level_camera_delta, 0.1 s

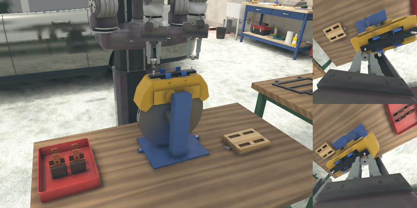R -6 269 882, 1 100 -1, -100 1 -2, 23. L 148 269 946, 0 100 0, -99 0 16, 23. Base. Camera 1377, 1 46 89, 100 -1 0

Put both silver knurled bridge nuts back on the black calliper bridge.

R500506502497500500477 L497507501497500500477 B500500500
